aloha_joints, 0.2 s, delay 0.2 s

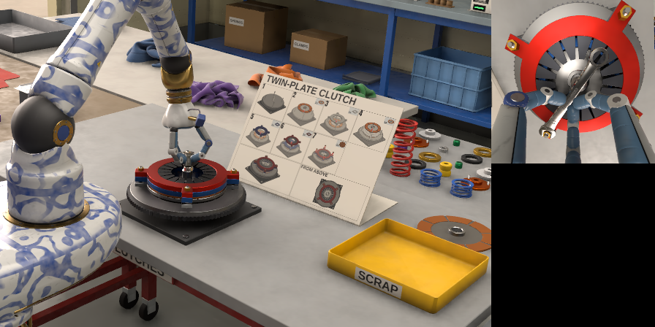R joints -6 38 13 100 -24 49 -102, 515 87 114, -2 -18 -98, -72 68 -11, 8, tips 0 -20 132, 7 4 132, -7 4 132. Torso joints 594. Base. Camera -721 -1141 822, 71 60 -37, 66 -75 6
[-0.111, 0.672, 0.226, 1.749, -0.417, 0.853, -1.783, 0.06, 0.000, -0.020, 0.132, 0.007, 0.004, 0.132, -0.007, 0.004, 0.132, 0.594, 0.000, 0.000, 0.000]

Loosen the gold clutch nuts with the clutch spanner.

[-0.122, 0.687, 0.229, 1.718, -0.416, 0.869, -1.778, 0.00, 0.000, -0.017, 0.130, 0.003, 0.002, 0.129, -0.003, 0.002, 0.129, 0.594, 0.000, 0.000, 0.000]
